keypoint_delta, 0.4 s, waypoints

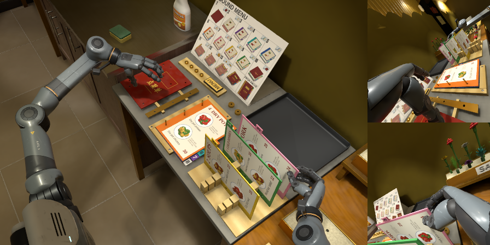R 328 859 469, -38 35 86, 91 -4 41, 8, tips 17 34 123, 25 60 124, 6 59 125, -14 59 121. L -152 897 899, 48 87 -9, -85 49 18, 96, tips 17 13 122, 29 -106 123, 6 -107 125, -18 -107 121. Base. Camera 1042, -1 79 61, 100 1 0

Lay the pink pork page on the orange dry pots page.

R496501503497500498505499502t500500500i500500500r500500500 L500500500t500500500 B500500500
